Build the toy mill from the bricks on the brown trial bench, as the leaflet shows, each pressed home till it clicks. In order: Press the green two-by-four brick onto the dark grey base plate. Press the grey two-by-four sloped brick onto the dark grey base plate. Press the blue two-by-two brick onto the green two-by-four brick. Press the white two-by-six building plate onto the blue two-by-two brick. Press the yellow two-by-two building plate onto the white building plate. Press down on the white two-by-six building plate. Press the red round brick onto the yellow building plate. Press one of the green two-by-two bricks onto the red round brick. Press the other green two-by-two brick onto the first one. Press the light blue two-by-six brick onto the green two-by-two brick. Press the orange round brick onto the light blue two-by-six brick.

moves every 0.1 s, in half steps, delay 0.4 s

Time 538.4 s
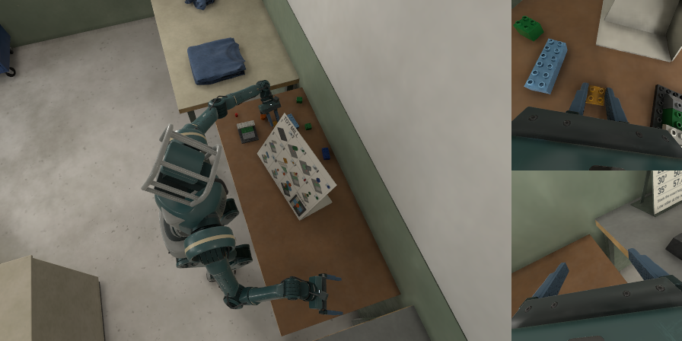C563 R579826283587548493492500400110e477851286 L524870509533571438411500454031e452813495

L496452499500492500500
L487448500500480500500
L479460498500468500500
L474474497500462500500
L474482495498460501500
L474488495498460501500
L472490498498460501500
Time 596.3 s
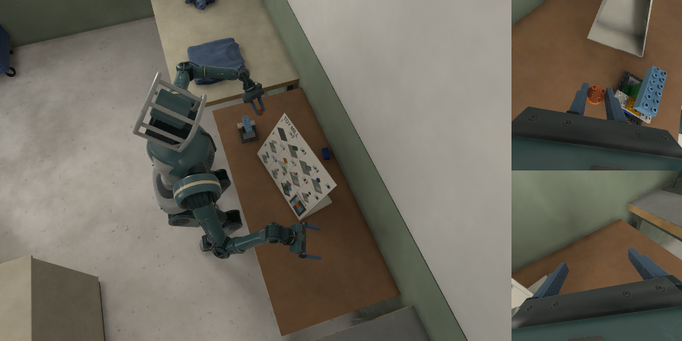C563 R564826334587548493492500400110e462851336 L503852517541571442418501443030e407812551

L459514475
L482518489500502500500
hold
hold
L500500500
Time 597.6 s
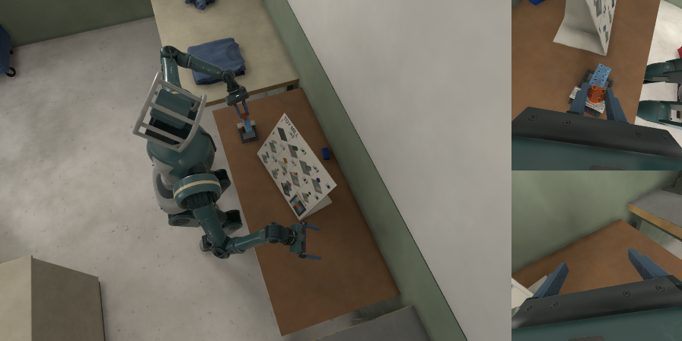C563 R564826334587548493492500400110e462851336 L484844504536571440414500449030e392790554

hold
hold
hold
hold
L498502501
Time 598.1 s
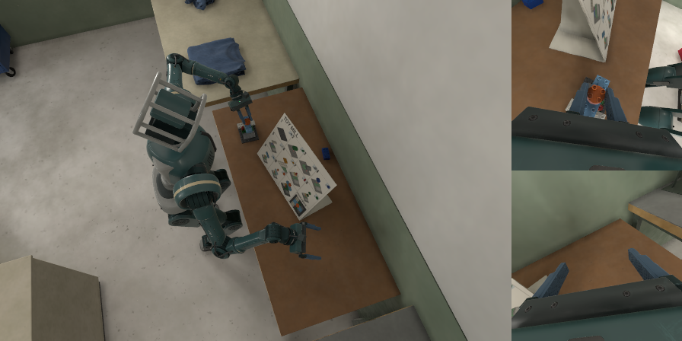C563 R564826334587548493492500400110e462851336 L488845497536571439414500449030e396800554

L498504501
L498508499
L500510500
L500510500
L500514500
L500518500
L500520500
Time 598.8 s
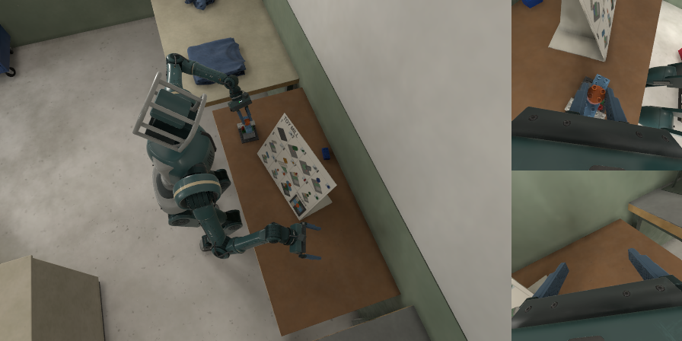C563 R564826334587548493492500400110e462851336 L487846497536571439414500449030e396800554

L501520502
hold
hold
L500512500
L500504500
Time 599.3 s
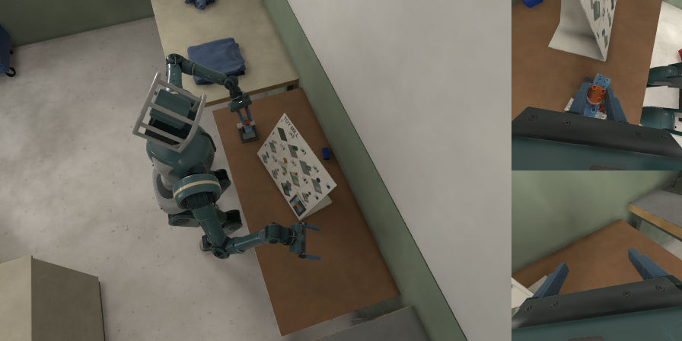C563 R564826333587548493492500400110e462851336 L487847497537570439414501449030e396800554

hold
hold
L500502500501500502500
hold
hold
L498500501501500502511
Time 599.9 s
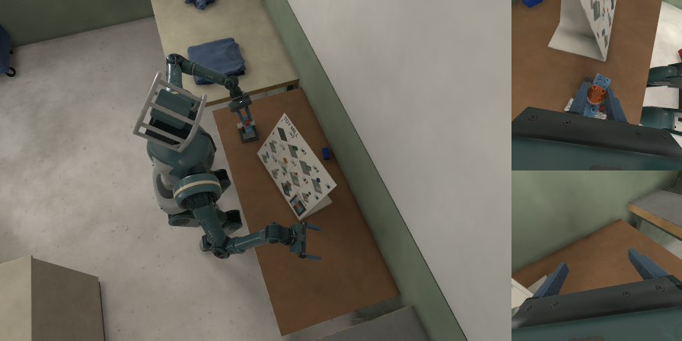C563 R564826333587548493492500400110e462851336 L487847497537570439414500449030e396800554

hold
L500498500
hold
hold
hold
hold
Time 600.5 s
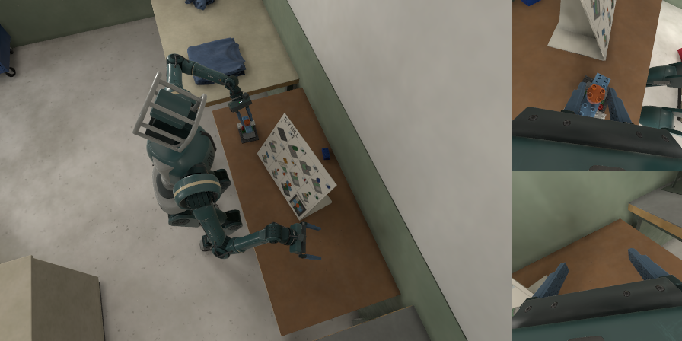C563 R564826334587548493492500400110e462851336 L487847497536571439414500449041e396800554

hold
L500482500
L499462502500500500505
L493442512
L485432525500500500515
L475430541
L469432551500500500511
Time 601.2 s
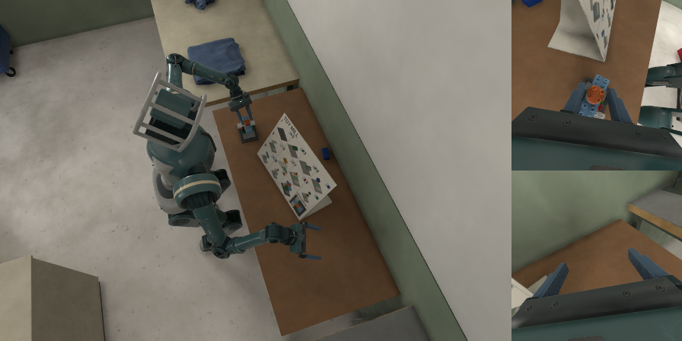C563 R564826334587548493492500400110e462851336 L487844497536571439414500449041e396800554

L470436555
L473442550500500500504
L478456538
L485470525
L491486513498502501500
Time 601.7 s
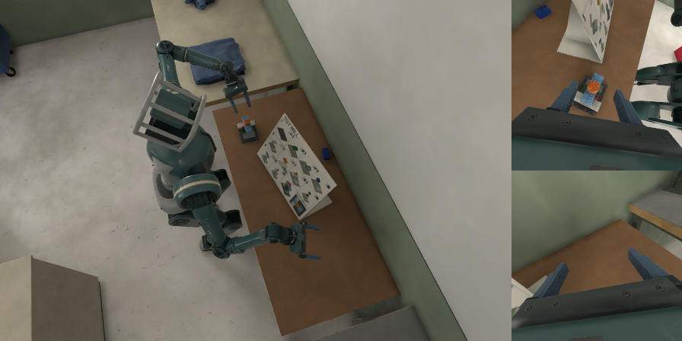C563 R564826334587548493492500400110e462851336 L482827507536571440414500449066e390780554

L497496505
hold
hold
hold
hold
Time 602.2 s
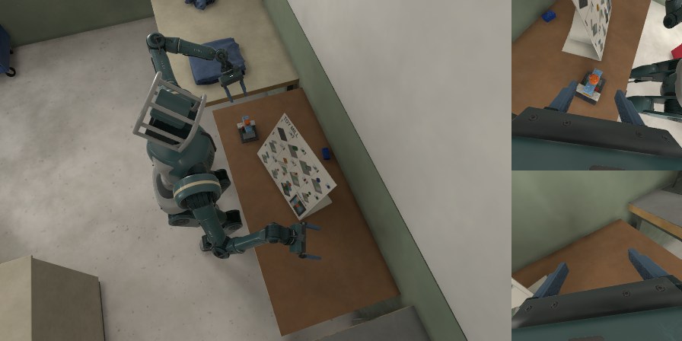C563 R564826333587548493492500400110e462851336 L477818514536571439414500449070e384766550

hold
hold
hold
hold
hold
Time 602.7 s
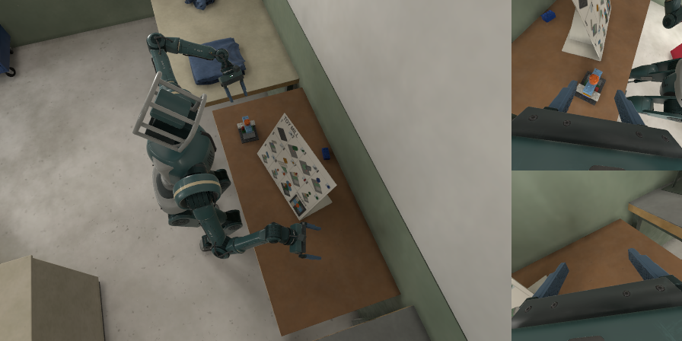C563 R564826334587548493492500400110e462851336 L477818514536571439414500449070e384766550

hold
hold
hold
hold
hold
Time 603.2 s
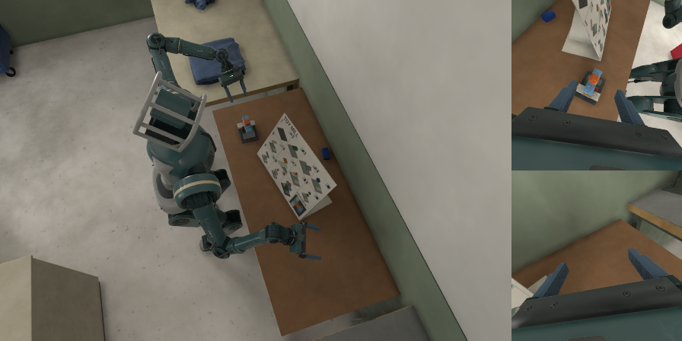C563 R564826334587548493492500400110e462851336 L477818514536571439414500449070e384766550

done
